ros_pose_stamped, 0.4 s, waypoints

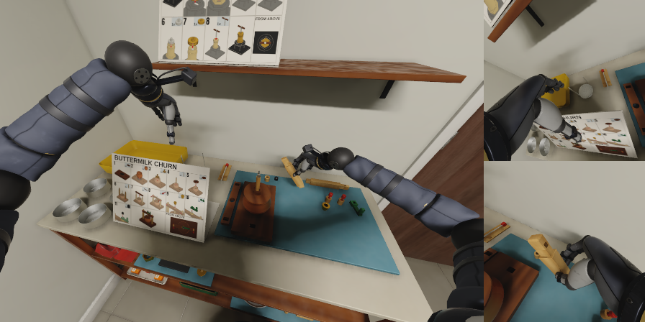R 619 -325 167, 16 38 -91, 96 -27 5, 17, tips 15 29 124, 24 61 125, 7 62 125, -10 42 56, -22 41 51. L 616 125 405, 0 0 -100, -100 0 0, 96, tips 15 12 123, 21 -106 124, 4 -106 125, -13 -107 122, -28 -104 102. Base. Camera 135 -13 649, 77 -12 -63, -15 -99 0
right_pose: {position: {x: 0.6189, y: -0.3249, z: 0.1674}, orientation: {x: -0.776, y: -0.594, z: -0.182, w: 0.106}}
right_gripper: {position: 0.0173}
right_thumb: {thumb_x: 0.0152, thumb_y: 0.0293, thumb_z: 0.1241}
right_index: {index_x: 0.0241, index_y: 0.0614, index_z: 0.1255}
right_middle: {middle_x: 0.0066, middle_y: 0.0619, middle_z: 0.1253}
right_ring: {ring_x: -0.0099, ring_y: 0.0423, ring_z: 0.0560}
right_little: {little_x: -0.0218, little_y: 0.0415, little_z: 0.0513}
left_pose: {position: {x: 0.6155, y: 0.1249, z: 0.4047}, orientation: {x: 0.707, y: -0.707, z: 0.000, w: 0.000}}
left_gripper: {position: 0.0960}
left_thumb: {thumb_x: 0.0151, thumb_y: 0.0120, thumb_z: 0.1231}
left_index: {index_x: 0.0211, index_y: -0.1057, index_z: 0.1242}
left_middle: {middle_x: 0.0040, middle_y: -0.1062, middle_z: 0.1253}
left_ring: {ring_x: -0.0125, ring_y: -0.1069, ring_z: 0.1215}
left_little: {little_x: -0.0281, little_y: -0.1044, little_z: 0.1022}
base: {forward: 0.0000, left: 0.0000, turn_left: 0.000}

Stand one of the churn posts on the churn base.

right_pose: {position: {x: 0.6360, y: -0.2281, z: 0.2026}, orientation: {x: -0.740, y: -0.529, z: -0.345, w: 0.230}}
right_gripper: {position: 0.0028}
right_thumb: {thumb_x: 0.0161, thumb_y: 0.0415, thumb_z: 0.1206}
right_index: {index_x: 0.0225, index_y: 0.0535, index_z: 0.1236}
right_middle: {middle_x: 0.0062, middle_y: 0.0558, middle_z: 0.1230}
right_ring: {ring_x: -0.0100, ring_y: 0.0425, ring_z: 0.0557}
right_little: {little_x: -0.0211, little_y: 0.0406, little_z: 0.0521}
left_pose: {position: {x: 0.6155, y: 0.1249, z: 0.4048}, orientation: {x: 0.707, y: -0.707, z: 0.000, w: 0.000}}
